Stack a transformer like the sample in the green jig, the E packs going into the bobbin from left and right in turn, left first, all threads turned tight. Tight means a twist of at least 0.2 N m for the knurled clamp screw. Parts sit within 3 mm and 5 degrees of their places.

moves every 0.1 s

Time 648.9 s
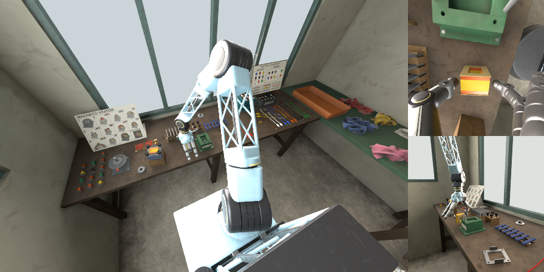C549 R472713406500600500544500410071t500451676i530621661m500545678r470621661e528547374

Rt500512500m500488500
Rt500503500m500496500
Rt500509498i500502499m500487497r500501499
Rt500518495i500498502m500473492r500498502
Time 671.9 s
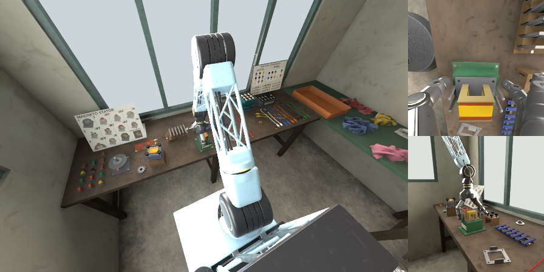C549 R498707423499600502466498594115t500430676i530621661m500568678r470614666e511538363

Ri500504496r500506495
Ri500504496
hold
Rr500505496
hold
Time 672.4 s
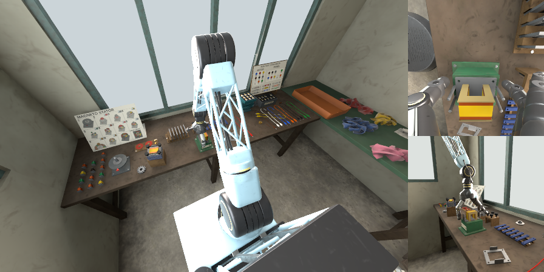C549 R498707423499600502466498594117t500429676i530620661m500569678r470616665e511538363

Rr500505496
Rr500505496
Rr500505496
Rr500505496
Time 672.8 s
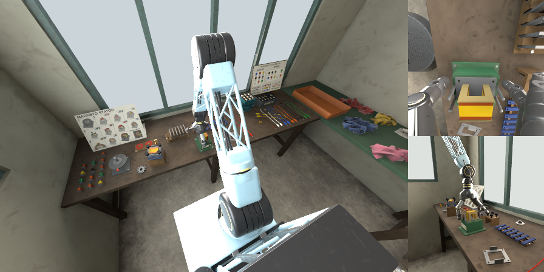C549 R498707423499600502466498594117t500429676i530620661m500569678r470621660e511538363

R500497500
R500493500
R500484500
R500476501t500502500i500504496m500499500
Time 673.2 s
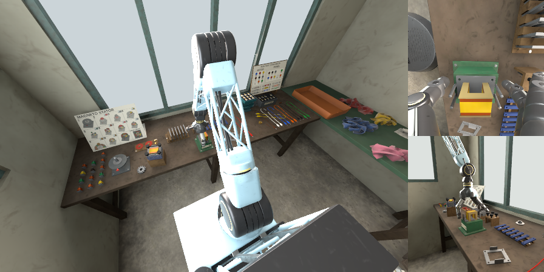C549 R498704423499600502466498594117t500429676i530621661m500569678r470623659e512536361

R502471507t500505500m500496500
R505472515
R509482529t500504500m500496500
R513493539499499500500m500496500
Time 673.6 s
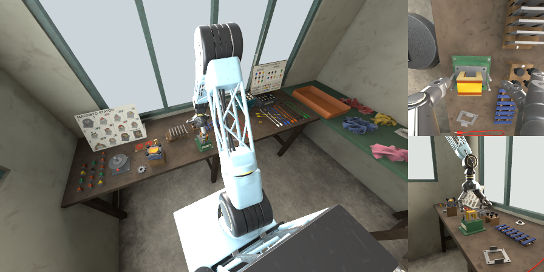C549 R499693427499600502466498594111t500432676i530620661m500566678r470623659e515533357

R516502547t500502500
R517505550499499500500t500499500m500499500
R516506551t500507501i500504497m500494500r500501499
R516508553501499500500t500520503i500500499m500487500r500497503
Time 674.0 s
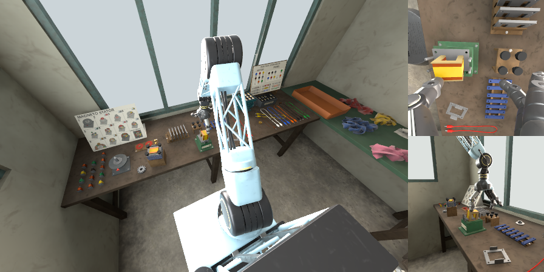C549 R506693448500600498465502594127t500412671i530620661m500562678r470623659e519542369

R514512553t500532505i500495504m500482500r500493506
R511517544t500512502i500504497m500504500r500503497
R506524533502499500500
R501531525t500497500r500505496
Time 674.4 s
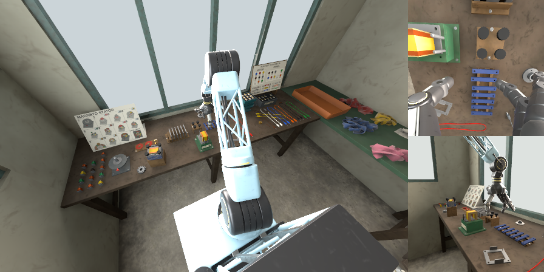C549 R511700466500600499464501593097t500437676i530622659m500557679r470620661e521556380

R498535518t500498499r500505496
R496531513
R497523509
R497515505
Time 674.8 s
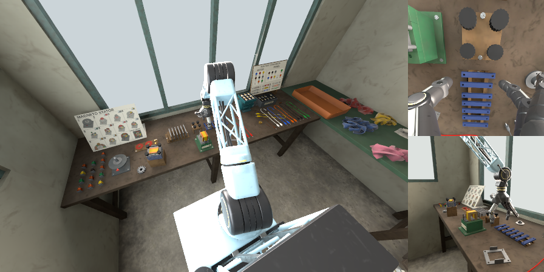C549 R510713472500600499464501593103t500435676i530624657m500562678r470623658e520567386

R499508502
hold
hold
hold
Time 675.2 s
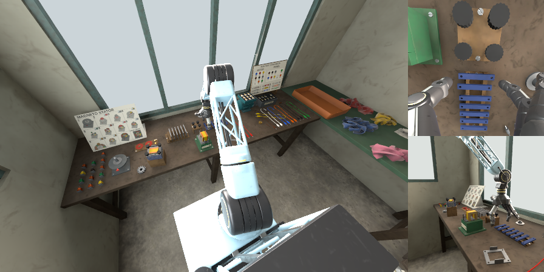C549 R510715473500600500464500593103t500435676i530624657m500562678r470623658e520569387

hold
R500503500
R500507500
R499513501
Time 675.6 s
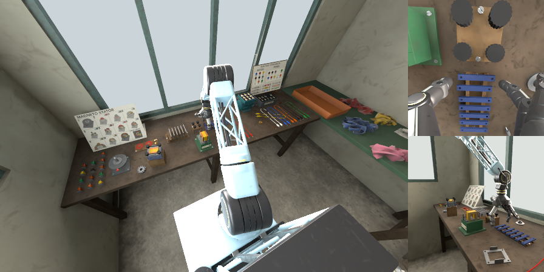C549 R510717473500600500464500593104t500435676i530624657m500562678r470623658e520570387

R499517502
R500515501
R500510501t500504500m500499500
Rt500508500m500496500
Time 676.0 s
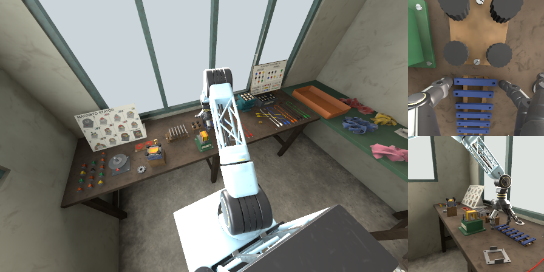C549 R510722474500600500464500593103t500436676i530624657m500562678r470623658e520574389

Rt500507500
Rt500504500m500495500
Rm500495500
R500500500t500497500m500498500
Rt500502501i500497503m500493500r500499500
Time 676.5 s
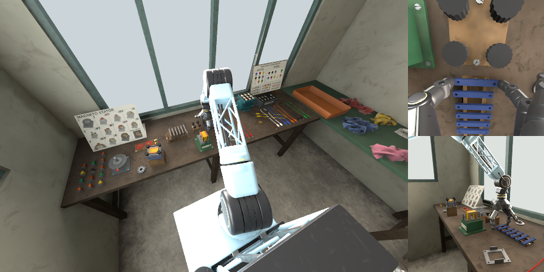C549 R510723474500600500464500593095t500440676i530624657m500558678r470623659e520574389

Rt500507501i500493506m500487500r500495504
Rt500509500m500485499r500492507
Rt500511500i500492506m500484499r500493506
R500498500i500492506m500484499r500494504
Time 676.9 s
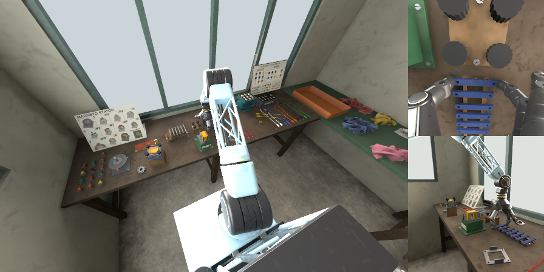C549 R510723474500600500464500593091t500441676i530616664m500555678r470613667e520574389

R500494500t500511500i500492506r500495504
R500486499i500492505r500497502
R501477497i500492505
R502467494i500492505
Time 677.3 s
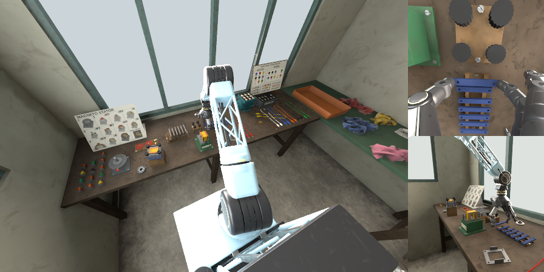C549 R510716473500600500464500593091t500441676i530607670m500555678r470608670e520570388

R503459490i500492505r500499501
R504458483e500465479
R504460477
R503468469
